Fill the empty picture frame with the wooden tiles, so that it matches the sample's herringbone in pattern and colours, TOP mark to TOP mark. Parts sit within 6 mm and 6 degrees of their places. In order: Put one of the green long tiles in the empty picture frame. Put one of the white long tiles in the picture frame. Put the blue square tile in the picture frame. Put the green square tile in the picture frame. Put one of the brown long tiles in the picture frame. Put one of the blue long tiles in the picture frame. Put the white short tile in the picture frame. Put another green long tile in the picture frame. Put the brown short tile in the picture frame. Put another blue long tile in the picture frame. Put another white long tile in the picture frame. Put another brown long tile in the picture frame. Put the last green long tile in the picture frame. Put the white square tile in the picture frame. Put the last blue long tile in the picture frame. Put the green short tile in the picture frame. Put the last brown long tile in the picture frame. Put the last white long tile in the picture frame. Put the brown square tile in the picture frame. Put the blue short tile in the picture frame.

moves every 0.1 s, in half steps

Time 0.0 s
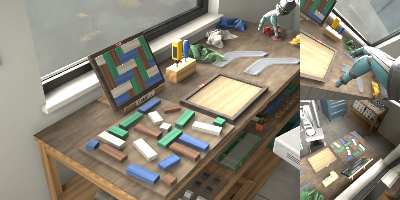C531 R632656651500600500446500584081t513490603i518589604m503590605e671624557

hold
R487508496500496500500t500506501i500494501m500494500
R464520485500492500500t500511501i500489501m500488500
R433538471500484500500t500511501i500487501m500488500
R405552459500478500500t500512500i500489500m500488500
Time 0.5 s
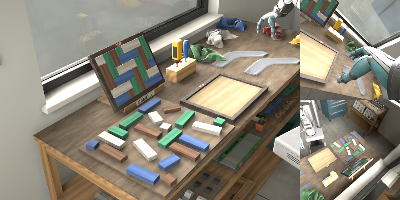C531 R628658649500600500443500582067t513499605i518578606m503579605e670624556

R386564449500474500500t500506500i500497500m500499500
R377570444500474500500t501521499i500488500m500494500
R375574441500474500500t500502500i500498500m500497500
R374574439500474500500t501513498i500491499m500493499
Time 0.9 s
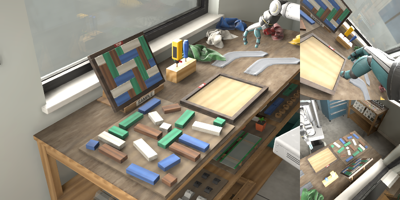C531 R610669641500600500433500574044t513514605i518568606m503573605e669624556

R374574437500476500500t500493500i500504500m500499500
R376574436500478502500
R378574434500480502500i500505500
R380576432500480502500
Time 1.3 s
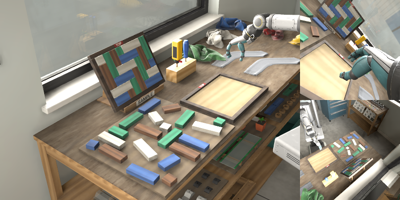C531 R590680631500600500424500565050t513508605i518571606m503571605e664625558

R379576430500482500500
R381576428498484500500
R383576427498486502500
R385576425500486502500
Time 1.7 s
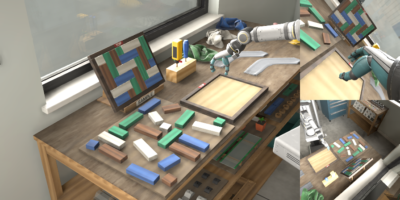C531 R572692620501600500418501558052t513507605i518572605m503571605e655628561

R384576423500488502500
R386576423500490502500
R388576421
R390578420500494502500
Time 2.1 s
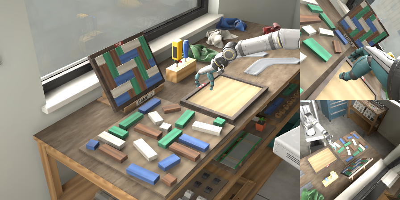C531 R554705608500600500415501553052t513507605i518572605m503571605e643633562

R392580418
R396584421
R414586433
R441584454500498500500
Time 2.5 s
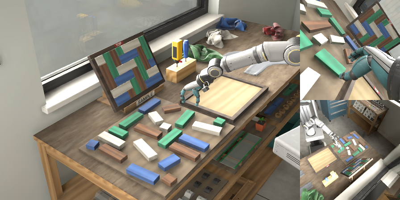C531 R537717596500600500414500552052t513507605i518572605m503571605e630642560

R468566474
R486540490
R495518497500500502500
R500506500
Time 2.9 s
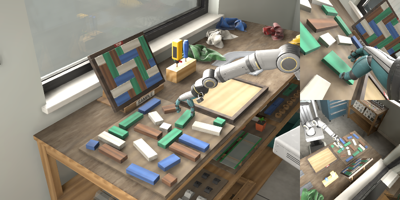C531 R533726592501600500414501551052t513507605i518572605m503571605e625647559

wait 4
R502498502
hold
hold
R501510504
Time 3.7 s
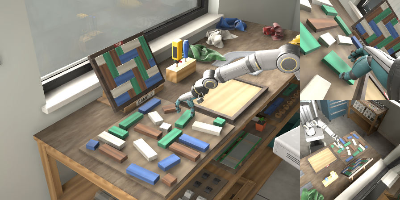C531 R533726592500600500414500551052t513507605i518572605m503571605e625647558

R501522504
R501532504
R500532502t500503500i500497500m500497500
R502526502t500509500i500492500m500492500
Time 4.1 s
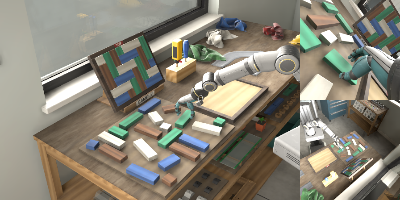C531 R533730593500600500414500551051t513508605i518571605m503571605e624649559

Rt500504500i500494500m500494500
R502506502t500505500i500497500m500499500
Rt500501500i500498500m500498500
Rt500504500i500495500m500495500
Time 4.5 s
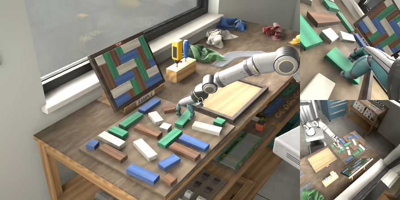C531 R533732593500600500414500551040t513513605i518565605m503566605e623650559

Rt500499500
Rt500503500i500499500m500500499
Rt500509499i500497499m500499499
R502498502t501515498i500494499m500498499
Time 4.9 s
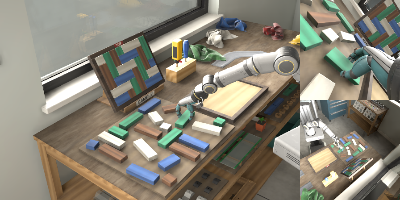C531 R533732593500600500414500551038t513514605i518564605m503564605e623650559

R500484502t501515497i500492498m500496499
R500464502t501515497i500490498m500494499
R500438502
R502422500
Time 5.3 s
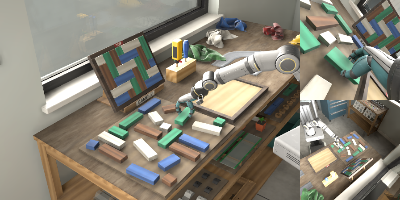C531 R533727593500600500414500551036t513515605i518563605m503564605e624648559

R502422500
R502432500
R500456502
R500476502
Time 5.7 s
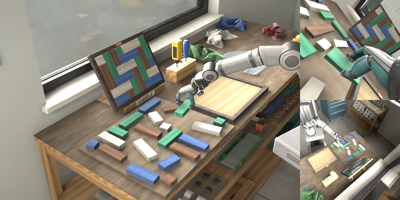C531 R533717593500600500414500551036t513515605i518563605m503564605e627645558

hold
hold
hold
hold
R502498502 B502503503
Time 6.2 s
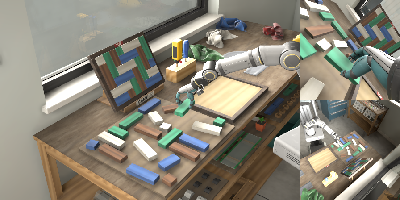C531 R533717593500600500414500551036t513515605i518563605m503564605e627644559

B507511511
B514523523
B520535534
B526545544
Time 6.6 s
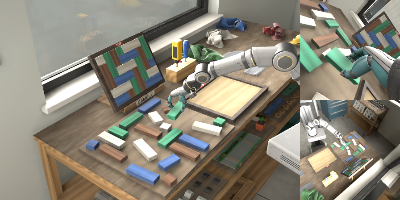C531 R520716584500600500411500546036t513515605i518563605m503564605e616644555

B529552551
B531556554
B531556554
B529552551
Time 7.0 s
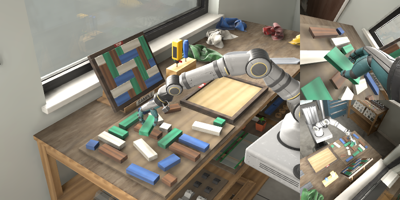C531 R489717556500600500405500532036t513515605i518563605m503564605e589644542

B526545545
B521536536
B514525525
B507513512
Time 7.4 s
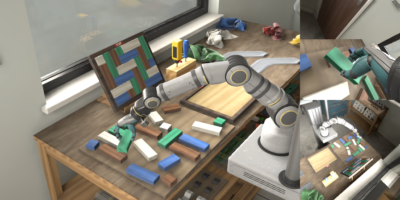C531 R469717534500600500402500522036t513515605i518563605m503564605e571644531

hold
hold
hold
hold
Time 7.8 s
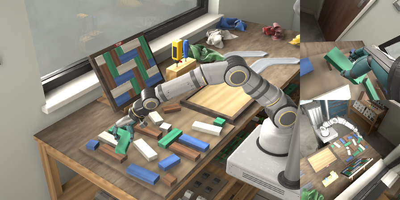C531 R469716533500600500402500522036t513515605i518563605m503564605e570644530

hold
hold
R517498522500508500500
R533498546500516500500
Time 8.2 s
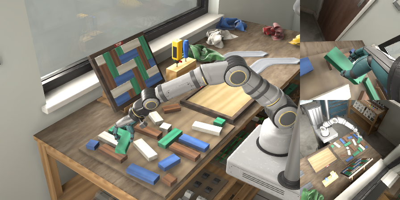C531 R470717534500600500403500523036t513515605i518563605m503564605e570644530

R557498577500528500500
R574500599500536500500
R584500614500542500500
R591500621500544500500
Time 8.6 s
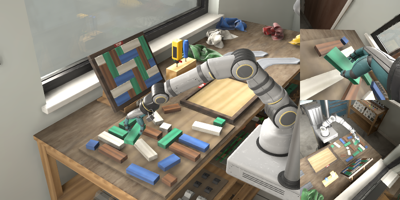C531 R480717549500600500409499541036t513515605i518563605m503564605e576638531

R592498623500546500500
R594498622500546500500
R594498622500546498500
R596500622500544498500
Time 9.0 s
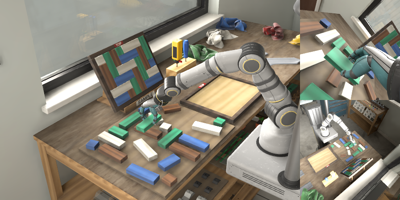C531 R495717568499600500421500562036t513515605i518563605m503564605e583633532

R596500622500544498500
R595500620502544498500
R595498620502546500500
R597500618502546500500
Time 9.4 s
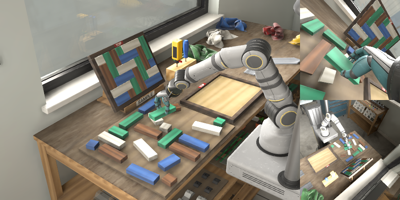C531 R510717587500600500439500579036t513515605i518563605m503564605e587631534

R597500618500546500500
R599500618500546498500
R599498620500546498500
R599498618500546500500
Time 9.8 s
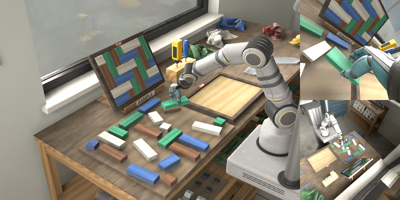C531 R525717605500600500460500592036t513515605i518563605m503564605e589630537

R601500617502544500500
R601500615502544500500
R601500615502544498500
R603500615500546500500
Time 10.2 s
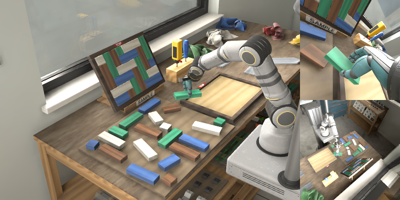C531 R540717623500600501483499599036t513515605i518563605m503564605e588631541

R603500615500546500500
R602500613500546500500
R604498613502544500500
R604500613502544500500
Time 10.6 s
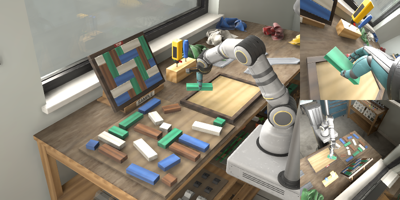C531 R556717640500600500507500600036t513515605i518563605m503564605e585634549

R606500612502544500500
R606500611500546500500
R606500611500546500500
R606500609500546500500
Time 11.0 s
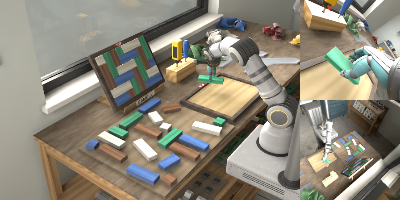C531 R573717658500600500532500595036t513515605i518563605m503564605e583639559

R608500608502544498500
R608500608502544498500
R608504606502544500500
R603512601502542500500
